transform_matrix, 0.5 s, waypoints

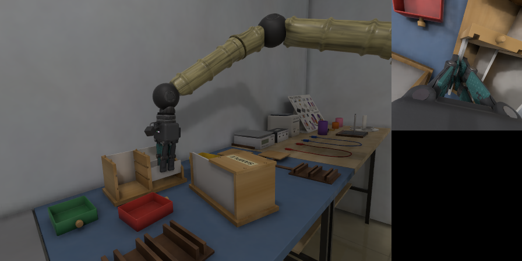R 882 -65 78, 5 6 -100, 85 -53 1, 4. Base. Camera 542 537 306, 35 -92 -16, -94 -34 -5
matrix: 0.527 0.848 0.055 0.882 0.846 -0.530 0.061 -0.065 0.080 0.014 -0.997 0.078; gripper: 0.004
base: 0.000 0.000 0.000

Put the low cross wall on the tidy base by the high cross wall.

matrix: 0.524 0.851 0.042 0.882 0.848 -0.526 0.070 -0.063 0.082 -0.001 -0.997 0.044; gripper: 0.000
